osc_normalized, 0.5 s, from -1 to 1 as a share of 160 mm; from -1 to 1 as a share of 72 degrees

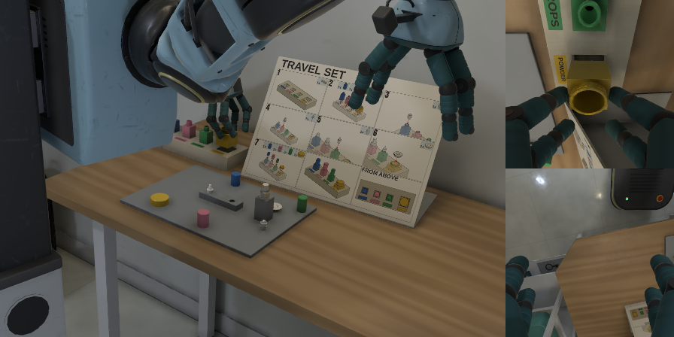R 259 -397 1137, 0 0 -100, 0 100 0, 112, tips 19 -66 131, 19 66 131, -19 66 131, -19 -66 131. L 562 245 850, 6 -29 -95, 98 19 0, 35, tips 19 24 132, 19 -27 131, -19 -23 131, -19 24 131. Base. Camera -348 -750 1350, 64 65 -41, 73 -68 6

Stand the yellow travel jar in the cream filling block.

[0.000, 0.000, 0.000, 0.000, 0.000, 0.000, -1.00, 0.000, 0.000, 0.000, 0.000, 0.000, 0.000, 0.000, 0.000, 0.000, 0.000, 0.000, 0.000, 0.003, 0.006, -0.068, -0.001, 0.001, 0.008, 0.64, 0.000, 0.000, 0.000, 0.000, 0.000, 0.000, 0.000, 0.000, 0.000, 0.000, 0.000, 0.000, 0.000, 0.000, 0.000]
